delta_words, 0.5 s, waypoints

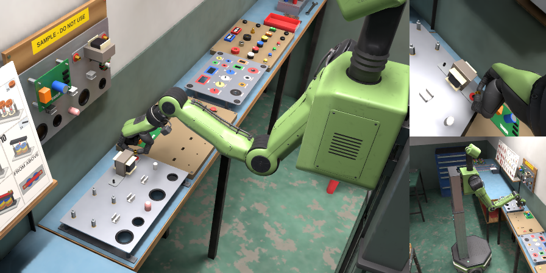R -129 973 1092, 0 100 1, -99 0 14, 2, tips 18 34 107, 18 57 108, 6 44 67, -10 41 60. Base. Camera 1011, 5 63 77, 100 -8 0

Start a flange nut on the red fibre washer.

R down 8 tipaway 1 ccw 1 close 2t500503498i500496498m500499501r500500500 B500500500
